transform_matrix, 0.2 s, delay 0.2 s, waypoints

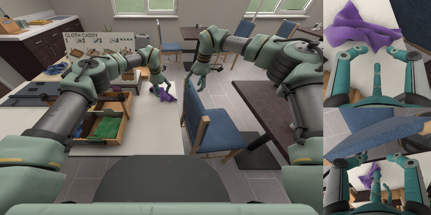R 612 -196 150, 0 0 -100, -73 68 0, 51, tips 0 -33 146, 29 17 147, -29 17 146. L 648 1 79, 7 -21 -98, -1 -98 21, 50, tips 0 33 146, 28 -16 147, -29 -16 146. Base. Head 0 48. Camera 107 -1 535, 67 0 -75, 0 -100 0
right matrix: -0.680 -0.734 0.000 0.612 -0.734 0.680 0.002 -0.196 -0.002 0.001 -1.000 0.150; gripper: 0.051; thumb: 0.000 -0.033 0.146; index: 0.029 0.017 0.147; middle: -0.029 0.017 0.146
left matrix: 0.998 -0.008 0.066 0.648 0.005 -0.979 -0.205 0.001 0.066 0.205 -0.976 0.079; gripper: 0.050; thumb: 0.000 0.033 0.146; index: 0.028 -0.016 0.147; middle: -0.029 -0.016 0.146
base: 0.000 0.000 0.000
head: 0.000 0.837

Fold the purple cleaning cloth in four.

right matrix: -0.677 -0.736 0.000 0.612 -0.736 0.677 0.002 -0.196 -0.001 0.001 -1.000 0.150; gripper: 0.050; index: 0.029 0.017 0.146
left matrix: 0.998 -0.008 0.068 0.654 0.006 -0.979 -0.205 -0.001 0.068 0.205 -0.976 0.062; gripper: 0.049; thumb: 0.000 0.034 0.146; middle: -0.028 -0.016 0.147
base: 0.000 -0.001 0.000
